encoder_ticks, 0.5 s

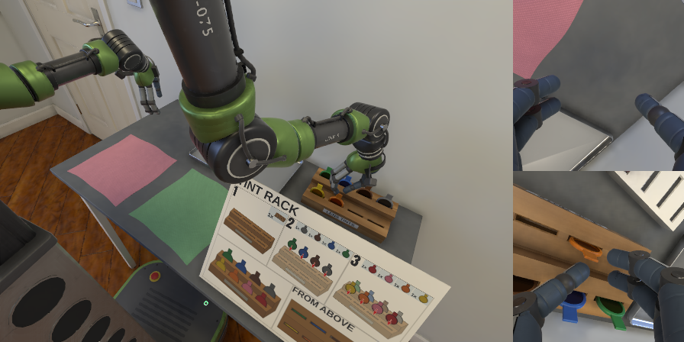R joints 34 6 77 -16 -60 -142, 437 -470 108, -7 21 -98, -39 90 22, 16, tips 0 -17 145, 12 16 146, -12 16 147. L joints -10 -13 103 -31 -50 -132, 474 197 168, 17 0 -99, 89 42 15, 69, tips 0 44 146, 12 -43 147, -12 -43 147. Torso joints 845. Base. Camera -113 -402 661, 65 23 -72, 40 -91 7
2434,2121,2925,1868,1360,434,16,0,-17,145,12,16,146,-12,16,147,1930,1901,3224,1697,1478,548,69,0,44,146,12,-43,147,-12,-43,147,845,0,0,2048

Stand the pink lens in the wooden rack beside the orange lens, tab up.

2448,2057,3028,1760,1183,808,16,0,-17,146,12,17,146,-12,16,147,1930,1901,3224,1697,1478,548,70,0,44,146,12,-43,147,-12,-43,147,845,0,0,2048
